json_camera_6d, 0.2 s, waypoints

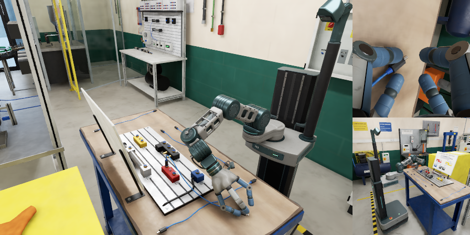R 252 335 845, 60 78 -15, -9 -12 -99, 40, tips 0 -29 157, 29 0 158, 0 29 157, -29 0 158. Base. Camera 706, -1 -90 -43
{"arm": {"position": [0.252, 0.335, 0.845], "rotation": [0.792, -0.610, 0.000, -0.094, -0.122, -0.988], "gripper": 0.040, "thumb": [0.000, -0.029, 0.157], "index": [0.029, 0.000, 0.158], "middle": [0.000, 0.029, 0.157], "ring": [-0.029, 0.000, 0.158]}, "base": [0.000, 0.000, 0.000]}

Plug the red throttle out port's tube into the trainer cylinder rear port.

{"arm": {"position": [0.252, 0.344, 0.846], "rotation": [0.794, -0.608, 0.000, -0.096, -0.125, -0.988], "gripper": 0.037, "thumb": [0.000, -0.028, 0.157], "index": [0.027, 0.000, 0.158], "middle": [0.000, 0.028, 0.157], "ring": [-0.027, 0.000, 0.158]}, "base": [0.000, 0.000, 0.000]}
